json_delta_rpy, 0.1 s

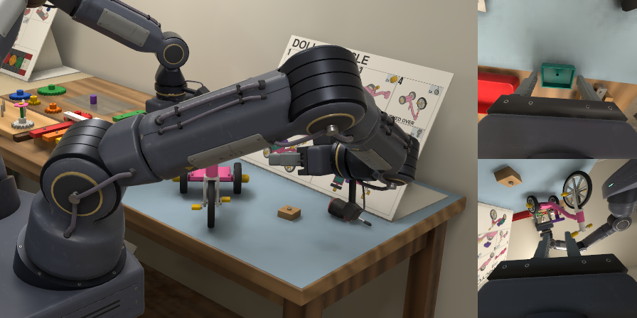R 464 -214 140, -5 96 -26, -99 -1 17, 30. L 552 170 29, 0 0 -100, -100 -4 0, 80. Base. Camera -520 -1000 618, 69 63 -36, 68 -73 3

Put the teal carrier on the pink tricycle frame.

{"left": {"position": {"x": -0.1, "y": 0.0, "z": -0.9}}}
